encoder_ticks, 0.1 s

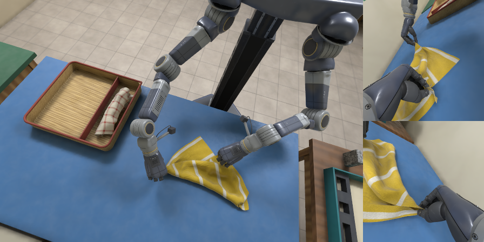R joints 30 62 -55 39 80 -56 -52, 694 -227 45, 10 10 -99, 73 67 14, 0, tips 16 37 125, 21 51 126, 5 46 125, -13 47 122, -27 49 109. L joints 28 49 -72 85 50 -60 -4, 532 3 42, 3 -4 -100, -65 76 -5, 0, tips 14 -36 125, 21 -50 125, 4 -48 126, -13 -47 122, -28 -49 109. Torso joints 541. Base. Camera 814 -169 817, -45 -7 -89, -32 94 9
2389,2758,1428,2496,2963,1407,1453,0,16,37,125,21,51,126,5,46,125,-13,47,122,-27,49,109,2363,2608,1228,3009,2614,1367,2003,0,14,-36,125,21,-50,125,4,-48,126,-13,-47,122,-28,-49,109,541,0,0,2048

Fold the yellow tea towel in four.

2388,2758,1428,2495,2963,1407,1453,0,17,56,119,20,40,122,4,43,123,-13,47,122,-27,49,109,2355,2628,1244,3025,2623,1339,2018,0,16,-53,119,20,-42,122,5,-43,123,-13,-48,122,-28,-49,109,541,0,0,2048
